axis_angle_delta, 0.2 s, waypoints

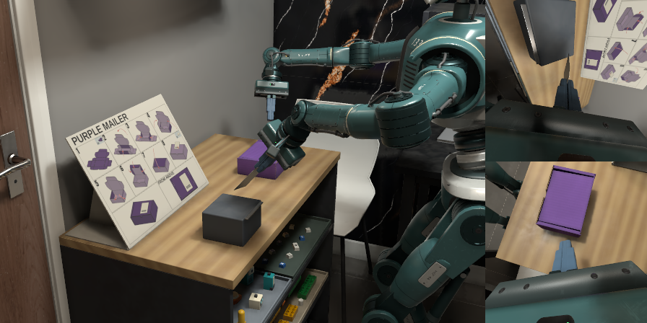R 584 -232 905, -13 52 -85, 92 39 9, 0. L 451 286 945, 61 -24 -76, 70 -28 65, 0. Base. Camera 50 1547 1489, 31 -87 -37, -94 -33 -1

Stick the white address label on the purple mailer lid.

right position: 0.0 0.0 -0.1; rotation: 0.56 -0.08 -0.83 0.3
left position: 1.2 -5.2 -0.2; rotation: -0.24 -0.11 -0.96 2.2; gripper: 0.0
base: 0.0 0.0 0.0
